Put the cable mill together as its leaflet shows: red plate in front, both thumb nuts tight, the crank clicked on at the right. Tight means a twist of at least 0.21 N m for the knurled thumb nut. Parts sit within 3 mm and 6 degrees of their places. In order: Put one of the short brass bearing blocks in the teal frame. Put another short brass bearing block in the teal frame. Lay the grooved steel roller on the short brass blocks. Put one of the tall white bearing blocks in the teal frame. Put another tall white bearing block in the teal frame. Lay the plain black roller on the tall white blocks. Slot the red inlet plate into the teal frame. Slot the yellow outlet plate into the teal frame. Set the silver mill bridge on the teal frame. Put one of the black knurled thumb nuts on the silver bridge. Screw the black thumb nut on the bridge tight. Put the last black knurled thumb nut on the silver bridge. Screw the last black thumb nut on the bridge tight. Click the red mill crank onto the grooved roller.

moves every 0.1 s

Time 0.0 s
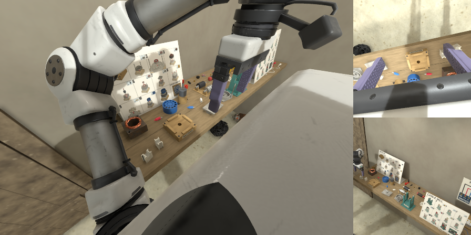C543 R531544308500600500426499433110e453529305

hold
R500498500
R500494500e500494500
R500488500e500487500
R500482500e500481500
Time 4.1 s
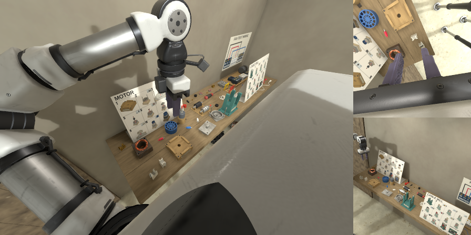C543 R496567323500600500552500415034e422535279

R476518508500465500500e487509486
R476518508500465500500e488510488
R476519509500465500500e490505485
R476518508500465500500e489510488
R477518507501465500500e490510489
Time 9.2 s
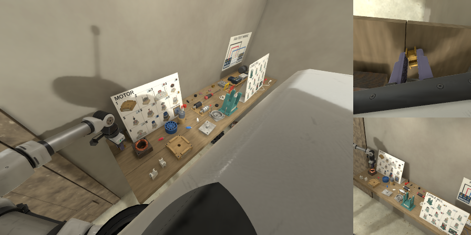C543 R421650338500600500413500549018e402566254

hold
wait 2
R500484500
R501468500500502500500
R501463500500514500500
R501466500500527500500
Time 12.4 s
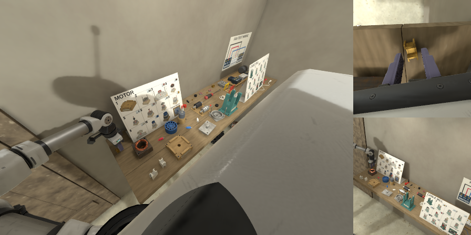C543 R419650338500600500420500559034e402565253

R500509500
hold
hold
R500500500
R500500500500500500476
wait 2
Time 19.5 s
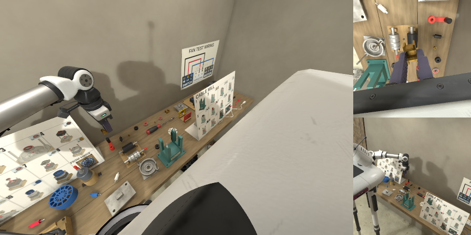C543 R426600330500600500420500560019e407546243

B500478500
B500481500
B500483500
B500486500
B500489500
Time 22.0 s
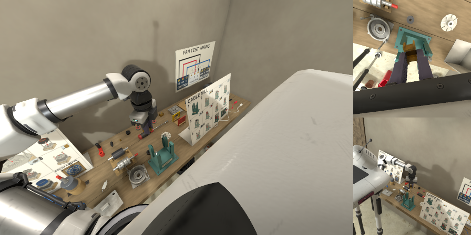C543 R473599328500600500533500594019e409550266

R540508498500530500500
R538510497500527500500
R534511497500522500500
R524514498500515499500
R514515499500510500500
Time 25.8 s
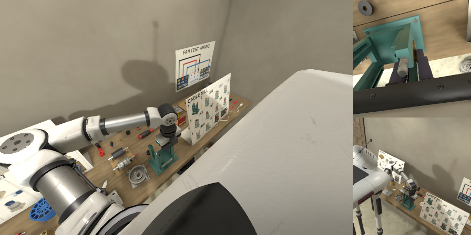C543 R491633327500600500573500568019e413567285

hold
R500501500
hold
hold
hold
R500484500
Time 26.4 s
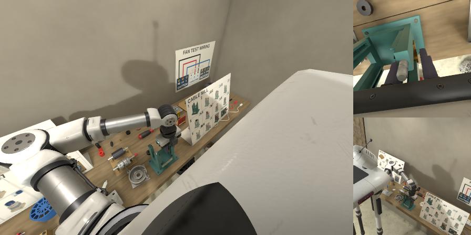C543 R491634327500600500574500568029e413568285

R500466500
R500454500
R499450502500501500525e502481496
R497453511500505500500
R494462522500510500500
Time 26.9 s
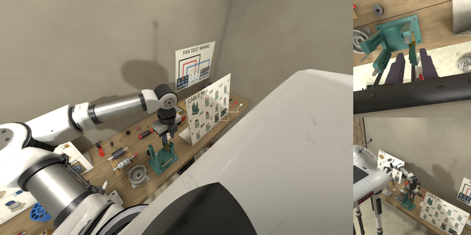C543 R491612329500600500576500565029e414558284

R491478536500515501500
R489493546500519501500
R488504550501522502500
R487509550501524502500
R487512549501525502500
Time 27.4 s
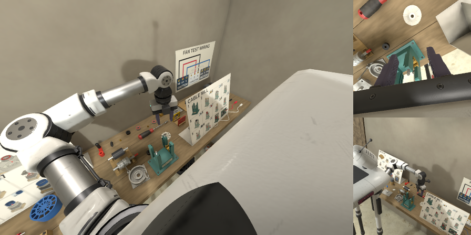C543 R485607352498600501594501535054e419560293

R488514549501525502500
R488516548501526502500
R488518547501527502500e515517521
R488520546501527502500
R489522545501526503500
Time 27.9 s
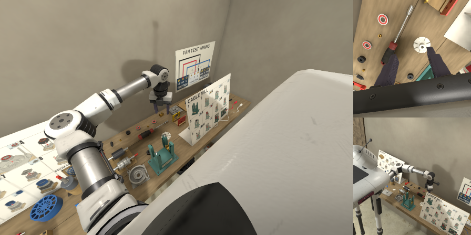C543 R478616377497600502599503487054e427568304

R490524545501526503500
R490526544501525502500
R490530542501524502500
R491533540501522503500
R494535533501519503500
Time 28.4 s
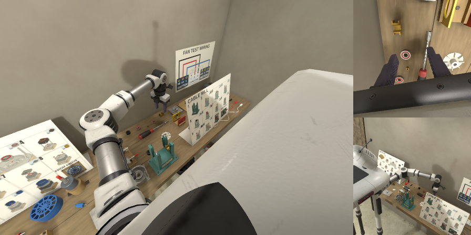C543 R473630399495600504584507446054e439575315

R496534525501515502500
R497531515501510501500
R499526507500505501500
R500515503
hold
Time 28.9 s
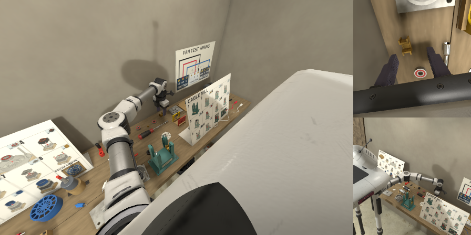C543 R472644407494600505574508433054e445582319

R500500500501500500500
hold
hold
R499508501
R498515502
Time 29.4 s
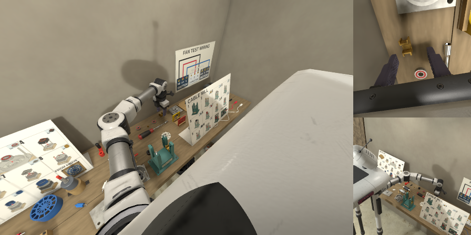C543 R471645407494600506574509433054e445582319

R498516501
R499513501
R499511500
R500509500
R500505500
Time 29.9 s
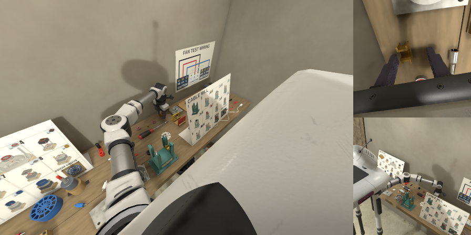C543 R471652407494600506574508433054e446586319

hold
hold
R500500500500500500460
R500500500500500500460
R500500500500500500460
hold
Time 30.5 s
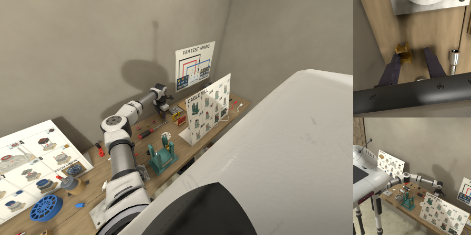C543 R471652407494600506574509433037e446586319

R500500500500499500466
hold
hold
hold
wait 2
R500484501
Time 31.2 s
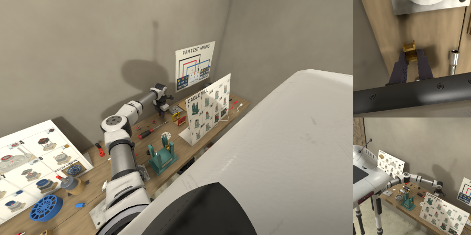C543 R471652407494600506575508434019e446586319

R500468499500501500500
R500458490499507500500
R500457479498513500500
R499460469498518500500
R500465463498520500500
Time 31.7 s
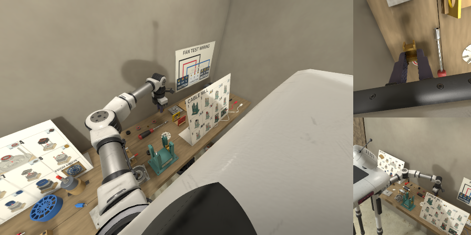C543 R471632400494600506562508422019e438575314

R500470459497522500500
R501473457497524500500e474490477
R500476456497525500500
R500478456497525500500
R500479455497526500500
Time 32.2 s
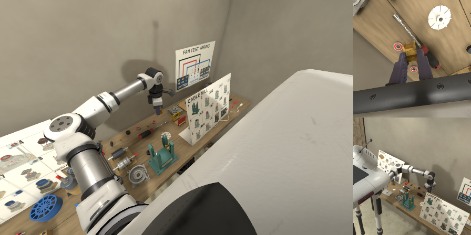C543 R471618377496600504523505403019e424569301

R501481455497527500500
R501482454497527500500
R501483454497526500500
R500485453497526500500e483486470
R500487452497526499500e484484468
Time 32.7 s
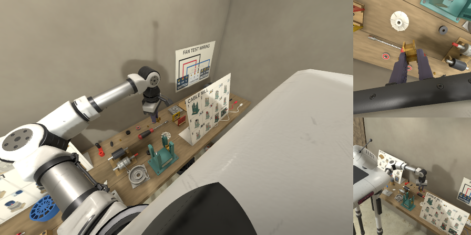C543 R472609353497600502475501403019e414564286

R501488451497525499500
R501489451498524499500e486491467
R500493450498523499500e487488463
R501497450498521499500e488495465
R501504455498518499500
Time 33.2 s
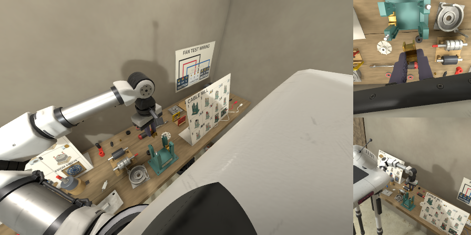C543 R473604326499600500437500422019e407559268

R500512465499514499500
R500518479499509499500
R501520492499504500500
R501514499
hold
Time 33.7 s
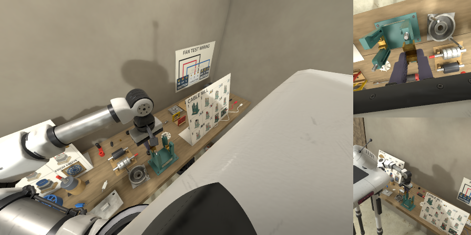C543 R473612316499600499427499432019e404565262

hold
hold
hold
R501500500501500500500
R501502500
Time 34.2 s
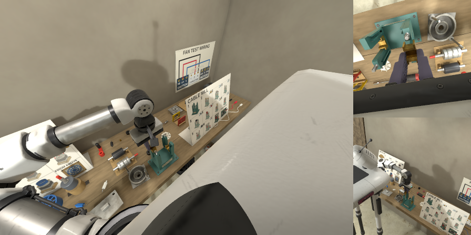C543 R473613317499600500427500432019e404565262

R500504500
R500505500
R500505500
R500505500
hold
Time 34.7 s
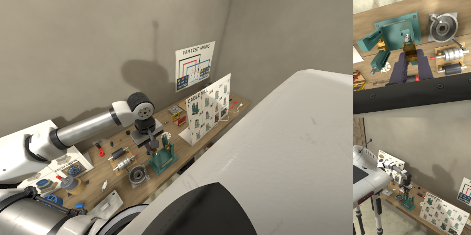C543 R473615317499600500427500432019e403566262

R500500500
hold
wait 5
R500498500500499501500
R501496500500498501500
R501499500
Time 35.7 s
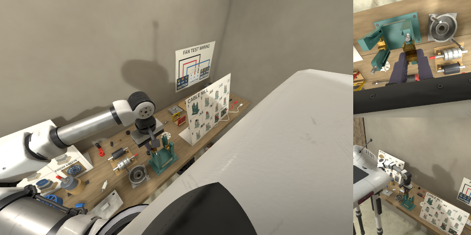C543 R474614317498600500428499431019e404565262

R500503500
R500505499
hold
R500501500
hold
hold
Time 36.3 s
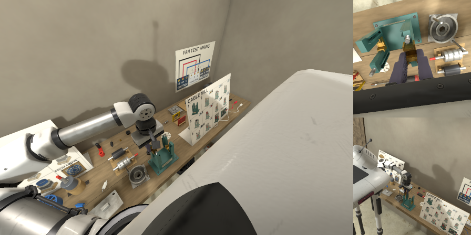C543 R474616316498600500428499431019e404566262

R500508500
R500518500
R500524500
R500526500
R500524500
